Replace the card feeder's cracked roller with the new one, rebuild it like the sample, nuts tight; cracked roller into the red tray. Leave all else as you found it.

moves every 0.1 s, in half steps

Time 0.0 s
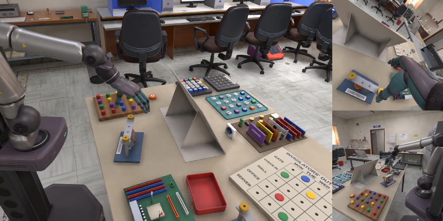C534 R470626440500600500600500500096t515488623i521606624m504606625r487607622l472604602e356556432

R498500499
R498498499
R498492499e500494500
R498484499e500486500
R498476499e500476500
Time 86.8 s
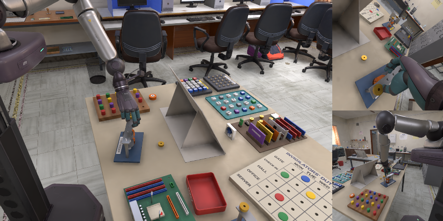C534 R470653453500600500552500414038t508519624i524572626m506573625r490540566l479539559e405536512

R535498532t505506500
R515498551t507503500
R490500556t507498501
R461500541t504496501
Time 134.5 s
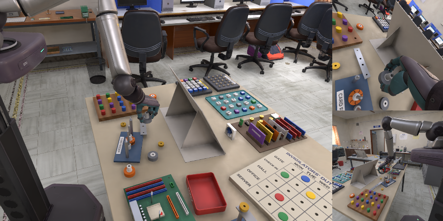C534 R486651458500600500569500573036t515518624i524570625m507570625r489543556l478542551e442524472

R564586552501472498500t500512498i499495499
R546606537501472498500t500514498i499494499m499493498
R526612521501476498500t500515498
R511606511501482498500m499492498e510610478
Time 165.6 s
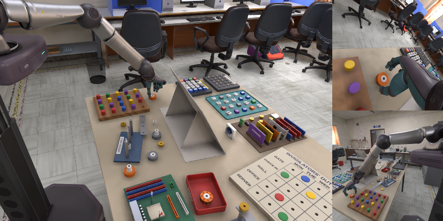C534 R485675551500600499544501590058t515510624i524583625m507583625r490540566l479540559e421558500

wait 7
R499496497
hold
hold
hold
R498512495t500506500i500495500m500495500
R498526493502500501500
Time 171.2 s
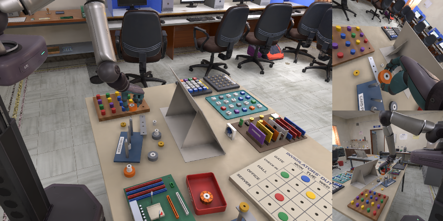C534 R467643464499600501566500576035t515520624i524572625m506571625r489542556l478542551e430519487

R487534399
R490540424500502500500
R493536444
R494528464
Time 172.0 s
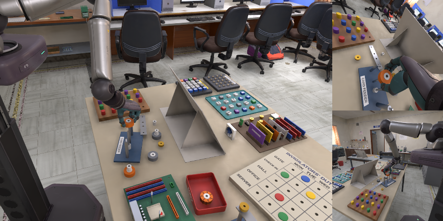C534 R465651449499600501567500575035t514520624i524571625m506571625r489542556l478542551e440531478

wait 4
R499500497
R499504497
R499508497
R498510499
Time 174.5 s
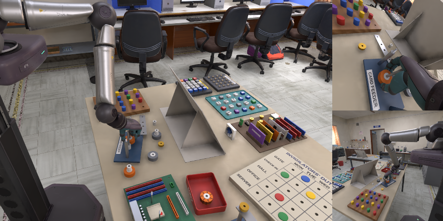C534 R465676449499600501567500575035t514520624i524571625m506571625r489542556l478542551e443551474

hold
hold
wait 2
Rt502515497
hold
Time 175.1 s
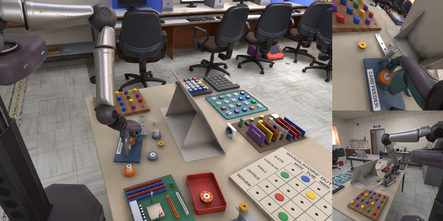C534 R465677449499600501567500575035t514520624i524571625m506571625r489542556l478542551e443553473

R498500499
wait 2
Rt501508499i499496499m500497499
R498498499500502500500t499500500i500499500m500499500
Rt500498500i500502500m500502500
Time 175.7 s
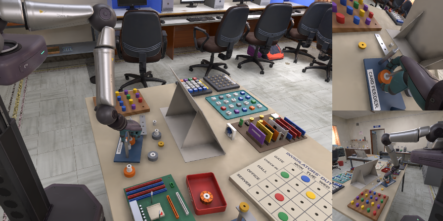C534 R465677449499600501567500574037t515519625i523572625m506571625r489542556l478542551e443553473

R499496497t500496500i500504500m500504500
R499486497t500495500i500507500m500508500r500499502l500499501
R499472497t501496500i500505500r501497503l501497503
R498448499t501499500m500503500r500498506l501498505e494462517
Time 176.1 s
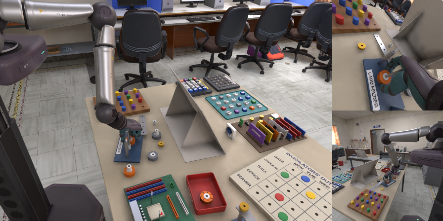C534 R465676449499600501567500574048t514514625i524578625m506578626r490541558l478540552e443551474

R496426499r500499504
R498406499t500501500r500500503l500500502
R497396497r500500502l500501503
R499392497r500500502
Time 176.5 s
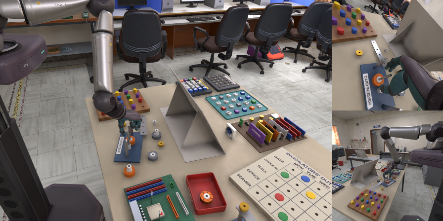C534 R465661450499600500567500574048t515515625i524578625m506578625r490540562l478539556e442539477

R501394503500498500500r500500502e477410517
R515416523500494500500r500500502l500500501e470426523
R530444550500490500500r500500502e467448530
R547470573500484500500e472470530
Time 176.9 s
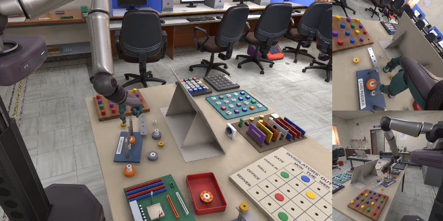C534 R468646453500600500565500576048t515515625i524578625m506578625r490540565l478540558e437526480

R559488588500478500500l501499501e475484531
R563498594500474500500e481500527
R564504597501472498500e487512523
R560516595501472498500e492526521
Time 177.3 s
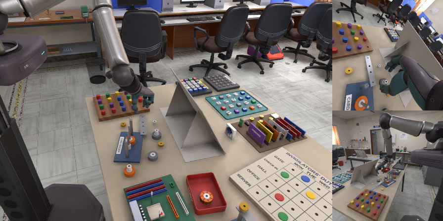C534 R478645469499600500554500584048t515515625i524578625m506578625r490540566l479539559e433524485

R558532590501472498500
R551556579500472500500
R544578566501472498500
R531596548501472498500
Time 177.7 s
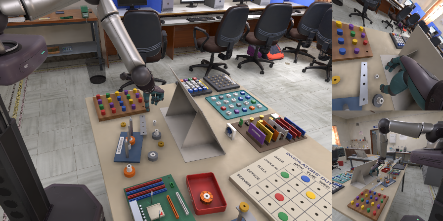C534 R488654483499600500539501592048t515515625i524578625m506578625r490540566l479539559e435534487

R520604533501474498500
R511596517501476498500
R503582508501480498500e510586480
R501556503501486498500
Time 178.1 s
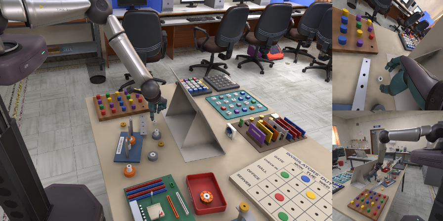C534 R491671488500600500525500597048t515515625i524578625m506578625r490540566l479539559e438550483

R497534501
hold
hold
hold
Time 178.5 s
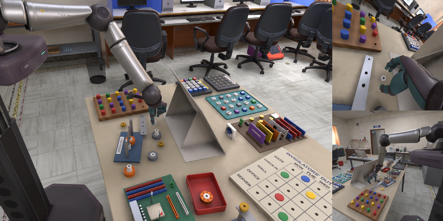C534 R491675488500600500522500598048t515515625i524578625m506578625r490540566l479539559e438555482

R499498497
hold
R499498497
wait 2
R499512497500498500500t500505500i500495500m500495500
R500526496
R498532495t500505500i500495500m500495500
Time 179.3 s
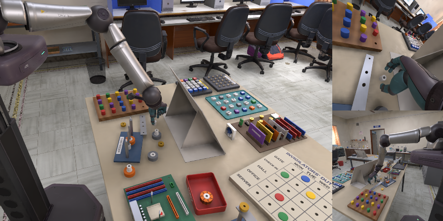C534 R491677488500600500521500598041t515518625i524575625m506575625r490540566l479539559e438557481

R499524497t500505500i500495500m500495500
R498514499t500504500i500495500m500495500
R498504499t500505500i500495500m500495500
Rt500505500i500495500m500495500
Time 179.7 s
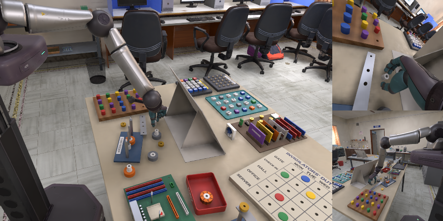C534 R491680488500600500521500598030t515523625i524569625m506569625r490540566l479539559e438560480

Rt500505500i500495500m500495500
Rt500505500i500495500m500495500
Rt500505500i500495500m500495500
Rt500505500i500495500m500495500
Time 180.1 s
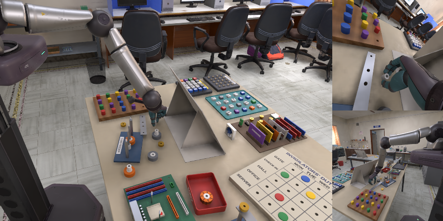C534 R491680488500600500521500598018t515529625i524563625m506563626r490540566l479539559e438560480

Rt500505500i500495500m500495500
Rt499506500i500495500m500494500
Rt500501500i500499500m500494500
Rt500505499i500497499m500498499
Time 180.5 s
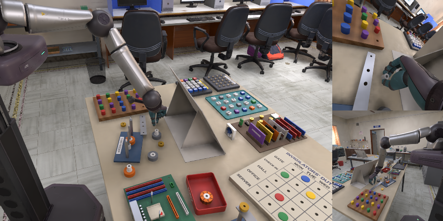C534 R491680488500600500521500598011t515532625i524559626m506557626r490540566l479539559e438560480

Rt501511496i499495498m500497497r500501499l500500499
Rt501514495i499494498m500497497r500500497l501500497
Rt501512496
R499490497m500496498r500500497
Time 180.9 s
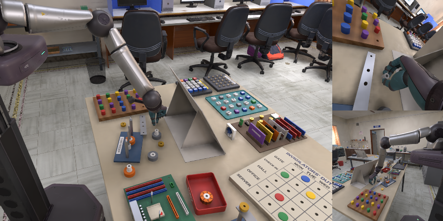C534 R491680488500600500521500598009t515534624i524559626m506558625r490540563l479539557e438560480

R499478497i498493498r500500497l500500498
R498464499l500500498
R498456499t501511497m500495498r500500497l500500498
R498458499i499492497r500500497l500501498
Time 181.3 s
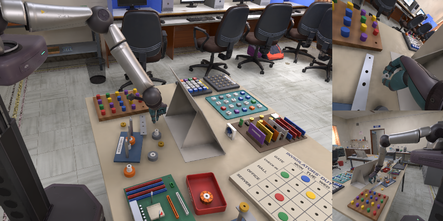C534 R491676488500600500521500598009t515534624i524560626m506558625r490540560l479539555e438556482

R499468497l500501498
R497480497t502512496r500501498l500501498
Rt502513496r500501498l500501498
hold
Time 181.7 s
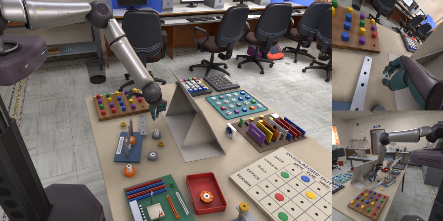C534 R491672488500600500521500598009t515534624i524559625m506557625r490541558l478541552e438552482

Rt501513496r500501499l500501499
Rt502514496
hold
R499490497500502500500i498492497r499502499
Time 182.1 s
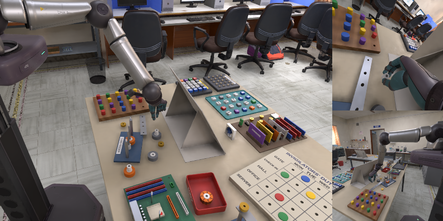C534 R491672488500600500521500598009t516534624i524559626m506557625r490541557l478541551e438552483

R497472497502508501500i498491497m500495498
R495446492502514501500t501514495
R489422485502520501500
R479408471502524501500e485412518
